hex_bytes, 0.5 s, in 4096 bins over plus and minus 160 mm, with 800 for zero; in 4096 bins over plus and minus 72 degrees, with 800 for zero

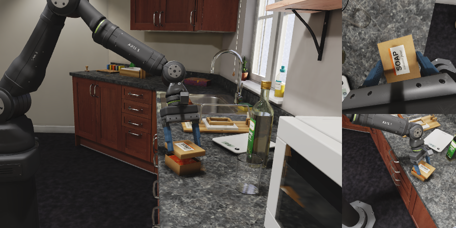R 53 308 805, 18 91 -38, -89 -1 -45, 83. Camera 387, 1 25 97, 100 -4 0

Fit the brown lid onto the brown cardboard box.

7827EB7C48138027DD449
